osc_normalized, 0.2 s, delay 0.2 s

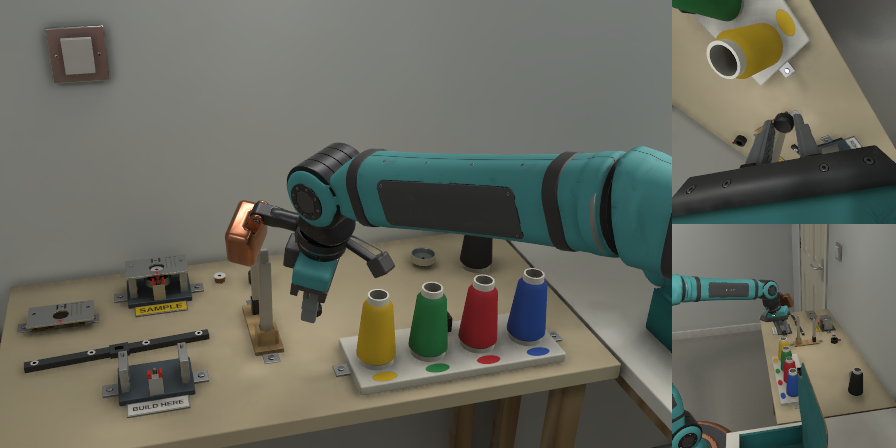R 608 100 117, 30 -7 -95, -66 71 -26, 28. Camera -184 581 734, 74 -48 -47, -54 -84 1

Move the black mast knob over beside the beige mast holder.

[-0.001, 0.006, -0.153, 0.000, 0.000, 0.000, 0.63]
